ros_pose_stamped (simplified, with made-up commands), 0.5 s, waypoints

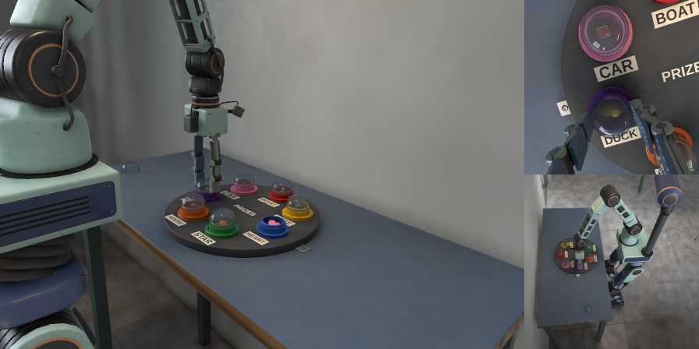R 408 97 64, 1 0 -100, -5 -100 0, 53. Base. Camera -154 -673 412, 66 68 -33, 73 -69 4
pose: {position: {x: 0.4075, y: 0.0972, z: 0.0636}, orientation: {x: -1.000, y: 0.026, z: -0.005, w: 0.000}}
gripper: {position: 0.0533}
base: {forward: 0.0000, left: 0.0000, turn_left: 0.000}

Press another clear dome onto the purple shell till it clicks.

pose: {position: {x: 0.4074, y: 0.0973, z: 0.0543}, orientation: {x: -1.000, y: 0.026, z: -0.002, w: 0.004}}
gripper: {position: 0.0403}
base: {forward: 0.0000, left: 0.0001, turn_left: 0.000}
